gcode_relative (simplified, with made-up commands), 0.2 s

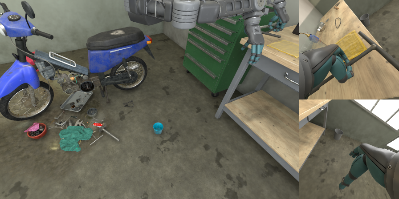R 633 -69 984, 0 10 -100, 67 -74 -7, 96, tips 15 -12 123, 21 106 124, 4 106 125, -13 107 122. L 698 406 965, -11 10 -99, -93 34 14, 0, tips 19 -35 106, 19 -54 108, 6 -45 63, -10 -43 56. Base. Camera 626 -931 1370, -41 57 -72, 81 58 0

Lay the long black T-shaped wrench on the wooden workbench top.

T2 G91 G1 X2.8 Y5.8 Z-27.5 A0.1 B2.1 C-1.0 S0.0
T2 M100 (thumb) -1.2 0.6 0.7
